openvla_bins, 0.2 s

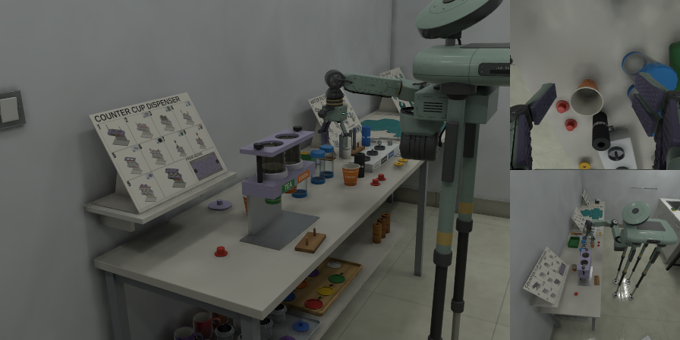R 308 -105 1988, 5 96 29, -67 -19 72, 90. Base. Camera 682, -4 -95 -29

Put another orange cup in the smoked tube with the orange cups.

128 128 128 128 128 128 191 138 121 128
